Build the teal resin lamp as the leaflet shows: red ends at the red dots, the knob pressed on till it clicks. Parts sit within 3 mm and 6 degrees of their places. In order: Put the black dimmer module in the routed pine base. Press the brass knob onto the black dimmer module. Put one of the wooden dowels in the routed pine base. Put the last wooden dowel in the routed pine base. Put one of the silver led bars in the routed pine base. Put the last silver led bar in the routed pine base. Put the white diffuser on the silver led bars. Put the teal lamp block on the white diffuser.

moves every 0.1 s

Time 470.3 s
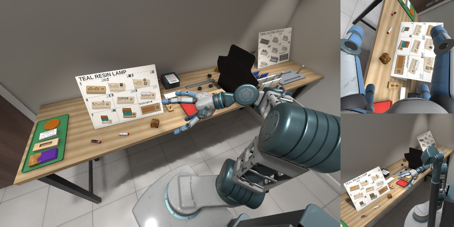C548 R507606347416551518503471596161t500407658i593500658m500593658r407500658e555551281

Rt500501500i499500500m500499500r501500500
Rt500506500i499500499m500499499r501500499
Rt500517504i484500505m500484505r516500505
Rt500519504i484500505m500484505r516500505
Rt500519503i483500505m500483505r517500505
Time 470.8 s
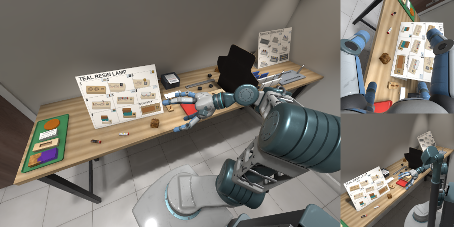C548 R507606347416551518503471596149t500418660i586500660m500586660r414500660e555551281

Rt500514500i483500503m500483503r517500503
Rt500511499i483500503m500483503r517500503
Rt500511498i483500502m500483502r517500502
Rt500511498i483500501m500483501r517500501
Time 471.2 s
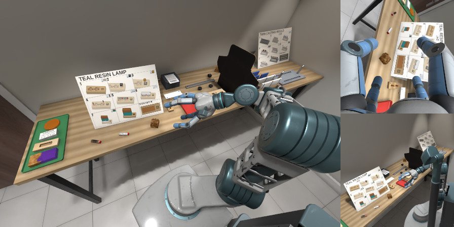C548 R507606347416551518503471596106t500438660i563500665m500563665r437500665e555551281

Rt500510497i483500500m500483500r517500500
Ri483500499m500483499r517500499
Ri484500498m500483498r516500498
Ri488500498m500483498r512500498
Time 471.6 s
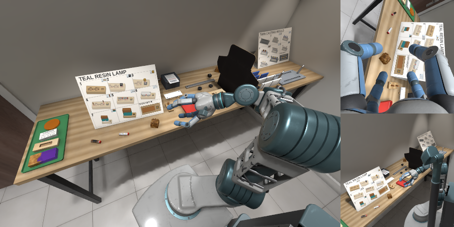C548 R507606347416551518503471596079t500448658i546500664m500546664r454500664e555551281

Ri491500498m500484497r509500498
R500497500i493500498m500484496r507500498
R500490500i494500497m500484495r506500497e500491500
R500482500i495500497m500485494r505500497e500482500
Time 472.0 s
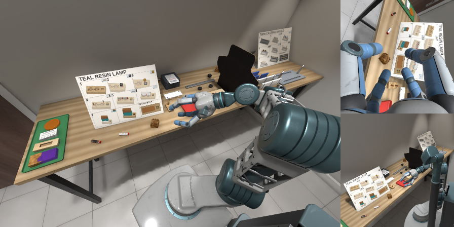C548 R507606347416551518503471596057t500449658i533500662m500524660r467500662e555551281

R500477500i495500498m500485494r505500498e500478500
R500475500i495500497m500485493r505500497e499479499
R500477500m500486492e500479500
R500482500m500486492e500479501
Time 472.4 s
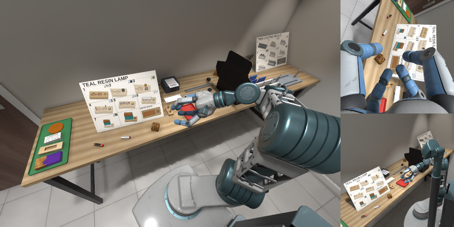C548 R507605347416551518503471596039t500449658i527500658m500506652r473500658e555551281

R500489500m500487491e501482501
Rm500487490
Rm500488490
Rm500488489
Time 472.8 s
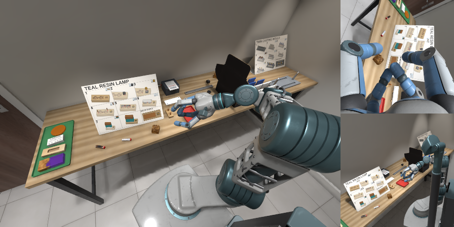C548 R507607347416551518503471596025t500449658i526500657m500493643r474500657e555551281

Rm500489489
Rm500491489
R498497503m500494491
R495492508500500499500m500496493
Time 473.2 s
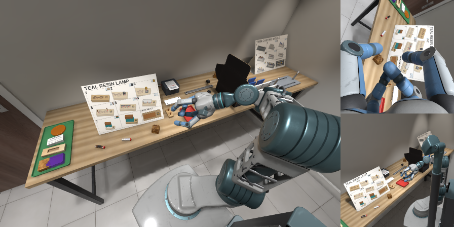C548 R507606348416551518503471596012t500448658i526500657m500480629r474500657e555551282

R492491515503501494500m500497494
R489492523506503487500m500498494e494501491
R490494526509504480500m500499495e494502483
R496496524512505474500m500499495
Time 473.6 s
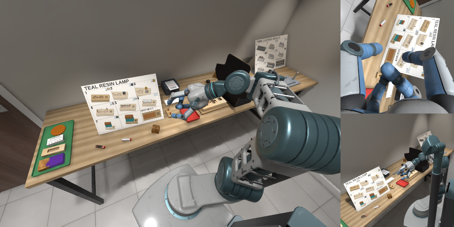C548 R503603357427564525500464593009t500448658i527500657m500477622r473500657e553551279

R503498519513506471500m500499495
R509499513512506470500m500499495
R512499507510505474500m500499495
R512500503506503481500m500500495e515521493
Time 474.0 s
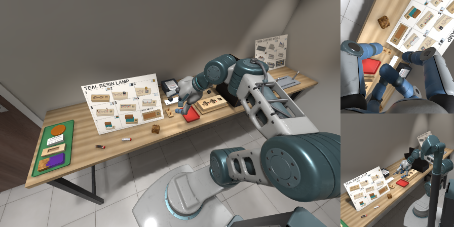C548 R507603364459581542488450586008t500448658i527500657m500476616r473500657e556556270

R510501501504502486500m500500495e513523501
R510501502503502488500m500500495e511526505
R510501501503502489500m500500494e501534508
R510502500502502489500m500500494
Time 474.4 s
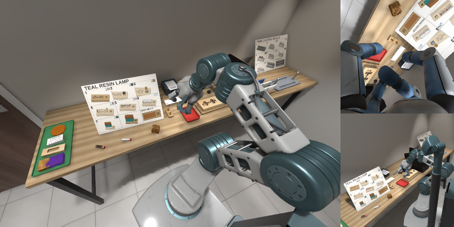C548 R511603364473584547482448583008t500448658i527500657m500476611r473500657e559567271

R509504499502502488500m500500494
R511504498502502486500m500500494
R514503496501501485500m500500494
R517503496501501485500m500501495
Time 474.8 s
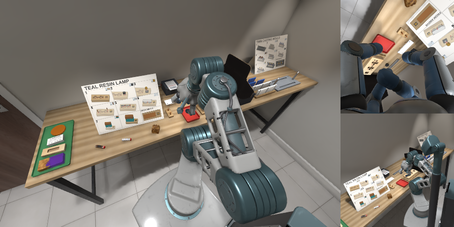C548 R517604364491586551473449582008t500448658i527500657m500476603r473500657e535578266

R518503497501502485500m500501496
R524504493500502482500
R533506489498501478500
R543507485496500478500m500500499
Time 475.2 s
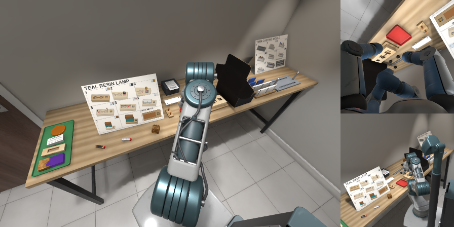C548 R528606361515585551461457582009t500448658i527500657m500477599r473500657e499583266

R550508481492499480500
R555509476488498483500
R555511473484497488500
R547512475484498494500
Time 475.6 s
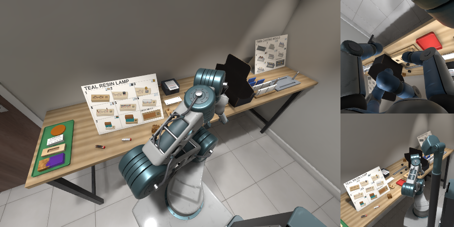C548 R551610351535586538449482584009t500448658i527500657m500477598r473500657e483586281

R532510481488499499500
R520508487491499500500
R516507488492499500500
R516507489492499501500
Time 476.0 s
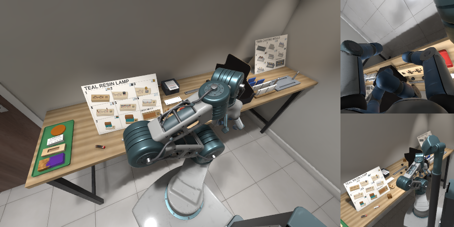C548 R562614344535590525447496585009t500448658i527500657m500477598r473500657e482580295

R517507490492499501500
R517508491493499502500e492468547
R514510490493499502500e497459519
R513512484493499502500e504468503
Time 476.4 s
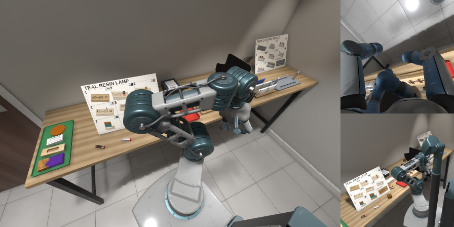C548 R569618340531594516445503583009t500448658i527500657m500476598r473500657e480567312

R514512482492500501500e511477495
R514511485493500501500e513486494
R511509487495500500500
R507506489
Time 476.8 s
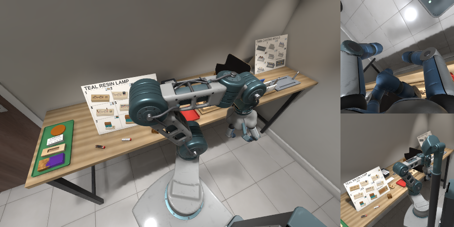C548 R574623333528596508444510582009t500448658i527500657m500476598r473500657e485561312

R503503495499501500500
R501500499
R500499500
hold
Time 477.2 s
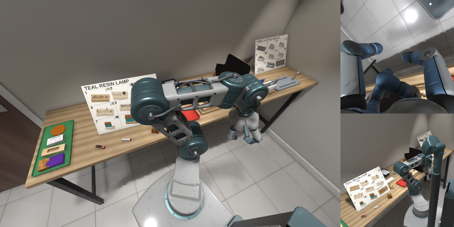C548 R575624332528596507444510582009t500448658i527500657m500476598r473500657e486561313

B500500501
B500500506
B500500512
B500500519
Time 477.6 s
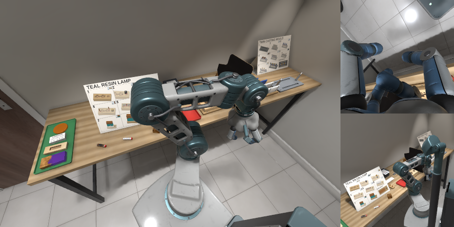C548 R575624332528596507444510582009t500448658i527500657m500476598r473500657e486561313

B500500526
B500500532
B500500537
B500500542
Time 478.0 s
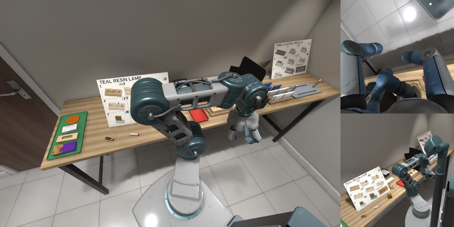C548 R575624332528596507444510582009t500448658i527500657m500476598r473500657e486561313

B500500548
R499500500 B500500553
B500500557
B500500561
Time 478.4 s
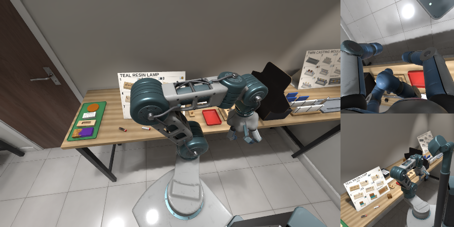C548 R575624332528596507444510582009t500448658i527500657m500476598r473500657e487561313

B500500565
R500500501500499500500 B500500570
B500500573
R500500500 B500500576
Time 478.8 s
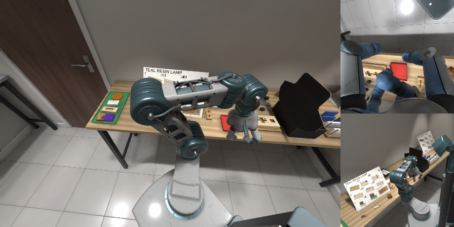C548 R575624332528596508444510582009t500448658i527500657m500476598r473500657e487561314

B500500578
B500500580
B500500582
B500500583
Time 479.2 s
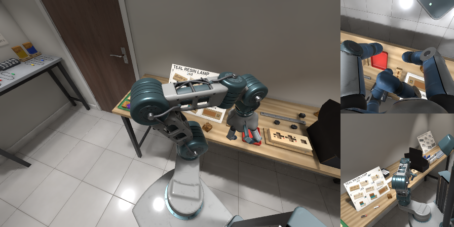C548 R575624332528596508444510582009t500448658i527500657m500476598r473500657e487561314

B500500584
B500500584
B500500583
B500500582
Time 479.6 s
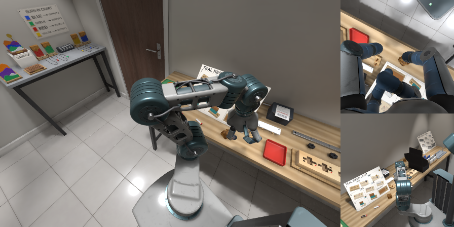C548 R575624332528596508444510582009t500448658i527500657m500476598r473500657e487561314

B500500581
B500500579
B500500576
B500500573
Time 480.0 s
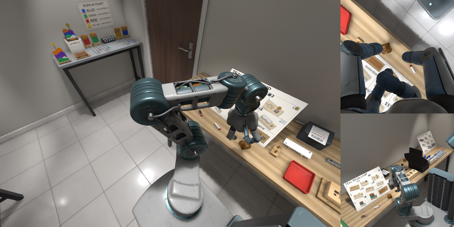C548 R575624332528596508444510582009t500448658i527500657m500476598r473500657e487561314

B500500570
B500500567
B500500563
B500500558
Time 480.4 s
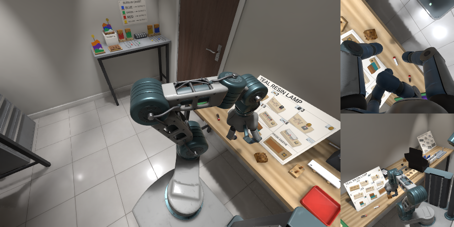C548 R575624332528596508444510582009t500448658i527500657m500476598r473500657e487561313

B500500553
B500500548
B500500542
B500500537
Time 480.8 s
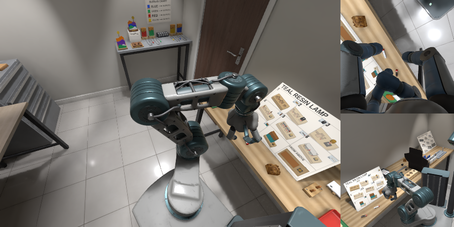C548 R575624332528596508444510582009t500448658i527500657m500476598r473500657e486561313

B500500531
B500500526
R501500499 B500500519
B500500513
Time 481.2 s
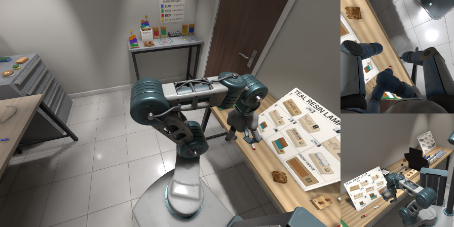C548 R575624332528596508444510582009t500448658i527500657m500476598r473500657e486561313

R501500500500501500500 B500500506
R500500500 B497500502
B489500499
B478500497
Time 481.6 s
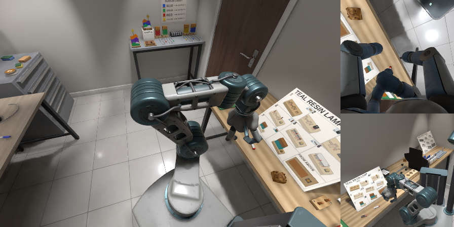C548 R575624332529596507444511582009t500448658i527500657m500476598r473500657e486561312

B467500496
B457500495
B449500494
B443501494
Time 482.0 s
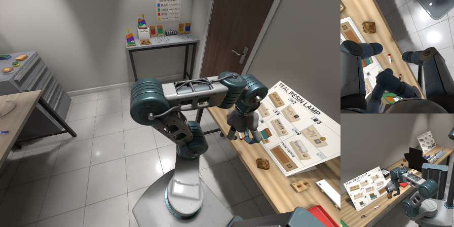C548 R575624332529596507444511582009t500448658i527500657m500476598r473500657e486561312

B439501493
B436500495
B437500496
B440500494
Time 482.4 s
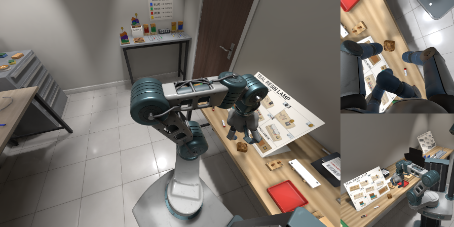C548 R575624332529596507444510582009t500448658i527500657m500476598r473500657e483561315

B444501493
B451501495
B460500497
B470500500
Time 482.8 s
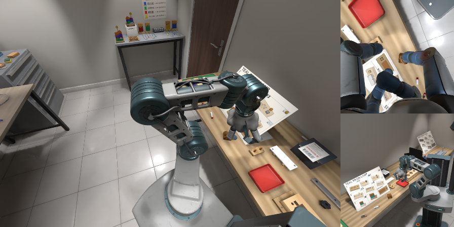C548 R575624332528596507444510582009t500448658i527500657m500476598r473500657e485561313

B481500499
B492500498
B495500492
B489500479
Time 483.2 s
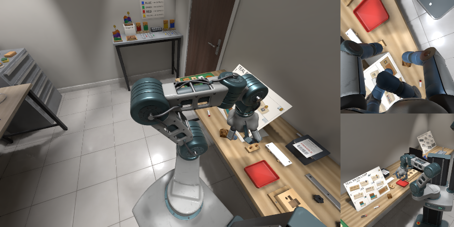C548 R575624332529596507444511582009t500448658i527500657m500476598r473500657e486561312

B480501463
B473501450
R501500499 B467502441
B463502435
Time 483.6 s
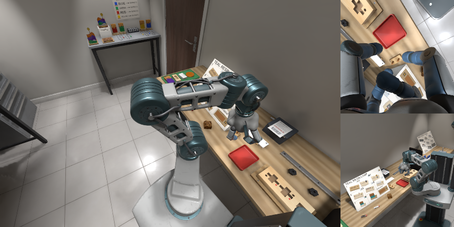C548 R575624332529596507444511582009t500448658i527500657m500476598r473500657e486561312

B461503431
B461503431
B462503434
B465502441
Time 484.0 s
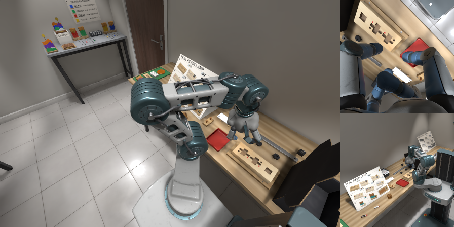C548 R575624332528596507444510582009t500448658i527500657m500476598r473500657e483561313

B470502450
B477501461
B485501474
B493501488
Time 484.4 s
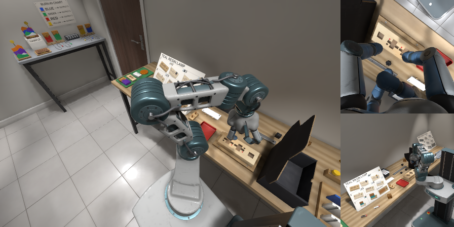C548 R575624332528596507444510582009t500448658i527500657m500476598r473500657e485561313

R499500502
hold
hold
hold
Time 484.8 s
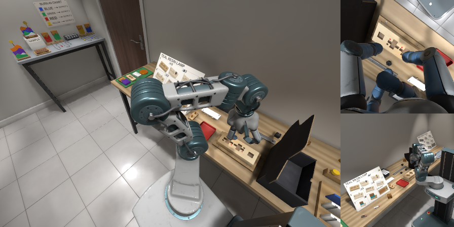C548 R575624332529596507444510582009t500448658i527500657m500476598r473500657e486561313

R500490501 B500500500
R500479505
R500470515
R502465526
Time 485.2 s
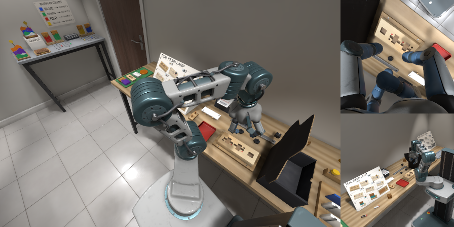C548 R575616335529596507444510582009t500448658i527500657m500476598r473500657e487559311

R504464539
R507468550
R512474557
R518479558
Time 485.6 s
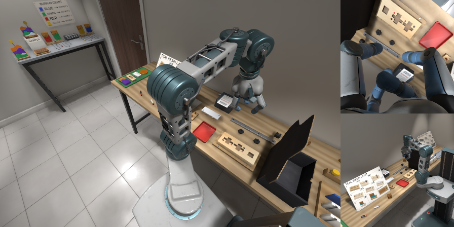C548 R579601358528596507444510582009t500448658i527500657m500476598r473500657e501551314

R525485548
R530490537
R533494527501500498500
R535497517502499497500e520508516
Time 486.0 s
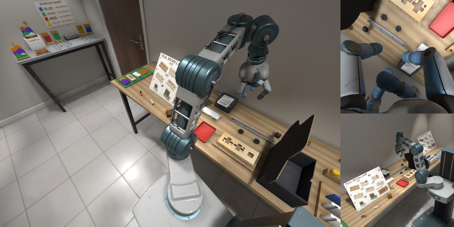C548 R591598373529595508444510582009t500448658i527500657m500476598r473500657e518553331

R536498508504498495500e507505504
R538499503504498494500
R547504500505497491500
R557511497506495489500
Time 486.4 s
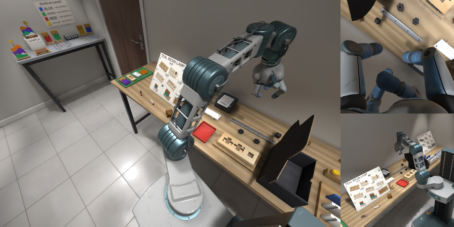C548 R610599374538592514442512581009t500448658i527500657m500476598r473500657e523555332

R557517494503495488500
R557523493498496489500
R555530495490498491500
R552535495483500494500
